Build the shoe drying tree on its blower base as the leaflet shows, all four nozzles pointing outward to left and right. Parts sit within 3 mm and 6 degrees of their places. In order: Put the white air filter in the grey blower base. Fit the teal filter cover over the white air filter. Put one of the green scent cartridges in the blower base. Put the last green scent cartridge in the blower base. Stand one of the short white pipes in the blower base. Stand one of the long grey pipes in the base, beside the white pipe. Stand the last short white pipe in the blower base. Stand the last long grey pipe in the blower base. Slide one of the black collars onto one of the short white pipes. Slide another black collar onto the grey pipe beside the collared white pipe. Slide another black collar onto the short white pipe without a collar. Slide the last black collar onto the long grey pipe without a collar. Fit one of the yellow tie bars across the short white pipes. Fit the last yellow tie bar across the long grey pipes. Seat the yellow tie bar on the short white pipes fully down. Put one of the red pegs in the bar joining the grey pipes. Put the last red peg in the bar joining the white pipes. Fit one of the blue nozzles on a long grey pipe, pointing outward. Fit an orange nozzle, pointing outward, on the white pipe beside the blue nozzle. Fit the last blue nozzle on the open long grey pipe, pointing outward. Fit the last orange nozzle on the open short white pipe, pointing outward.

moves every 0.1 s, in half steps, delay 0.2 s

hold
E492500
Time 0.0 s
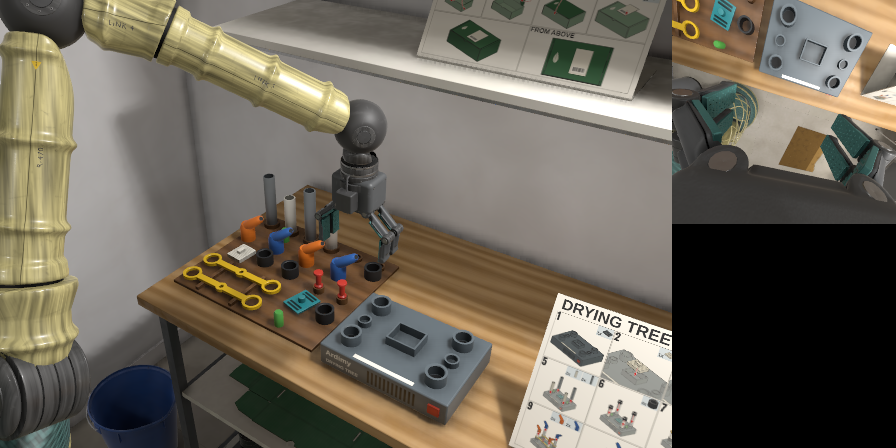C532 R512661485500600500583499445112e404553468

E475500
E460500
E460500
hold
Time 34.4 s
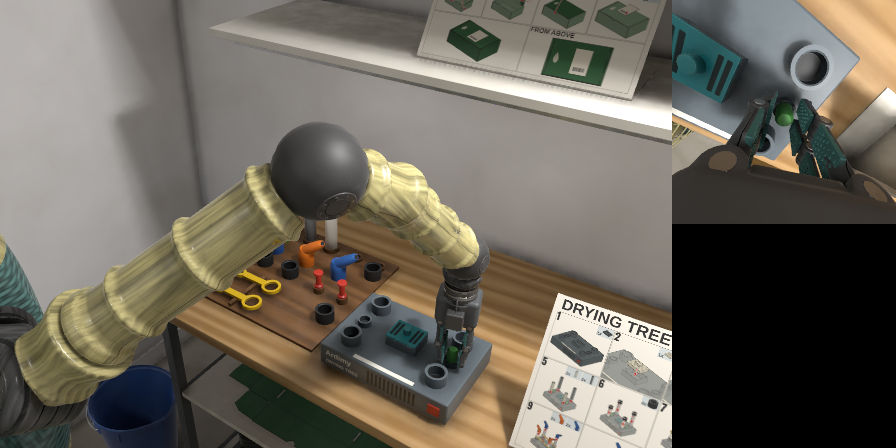C532 R560722483501600500595499469029e497587415

R485458505
R468468512
R445472524
R425472535
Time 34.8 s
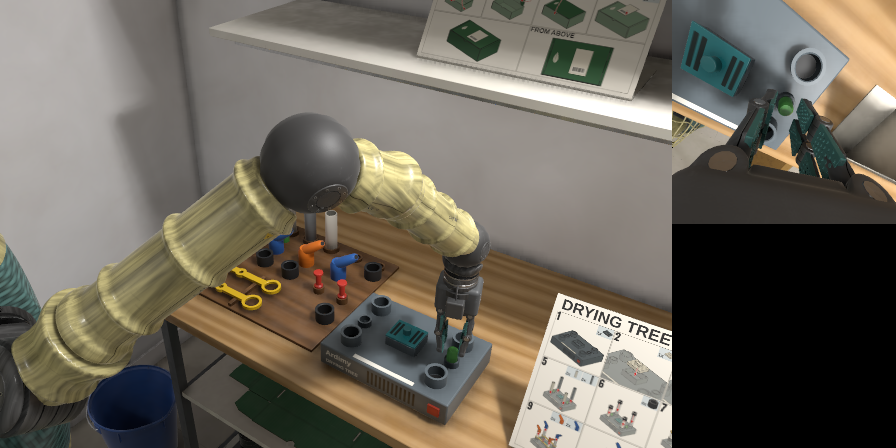C532 R558714483501600500595499469029e493582414

R405472545e458458521
R392474554e453458530
R389478560e452460540
R390480569
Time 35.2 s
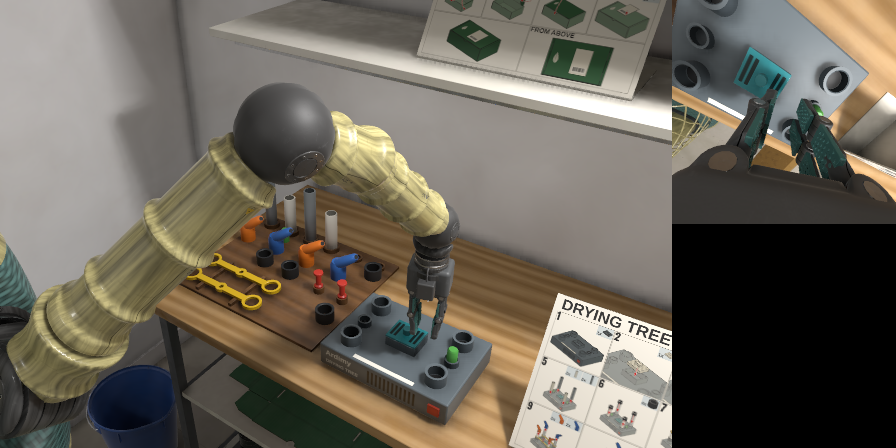C532 R541709492501600500595499468029e483572419

R393484571
R396486577
R401488584
R404490589e461490564
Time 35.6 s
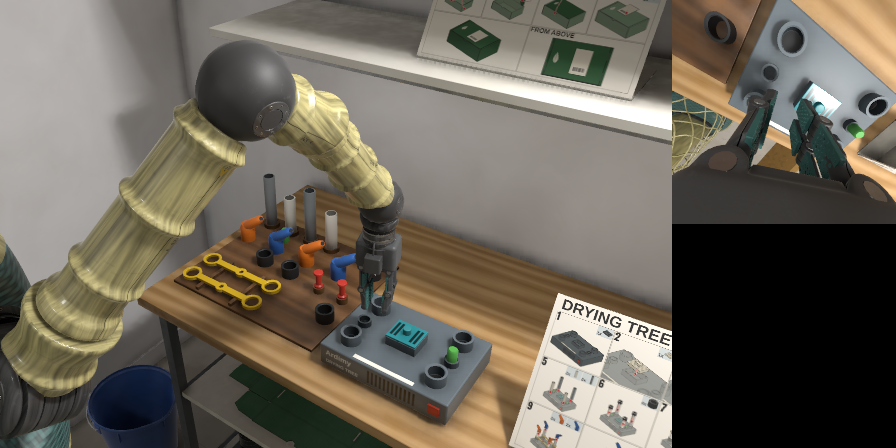C532 R517705506502600499595498468029e472565432

R410492594e465496565
R416494597
R419496602
R425498607
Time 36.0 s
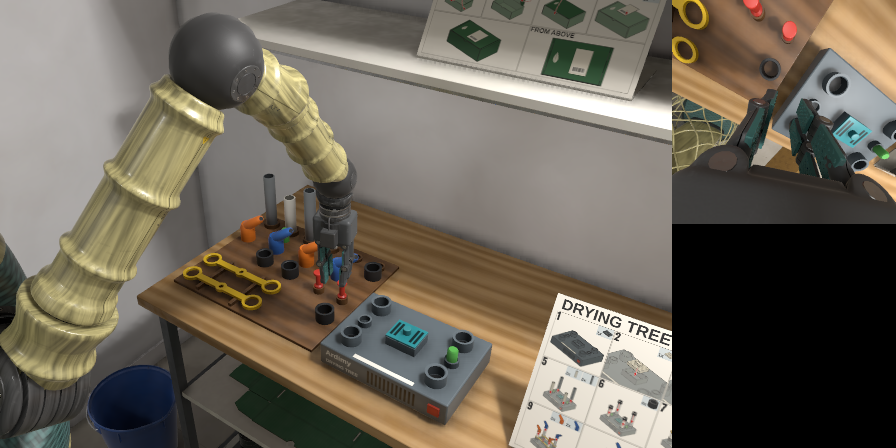C532 R497703526502600499595498468029e462563447

R433500611
R440502615
R446504617
R450508621
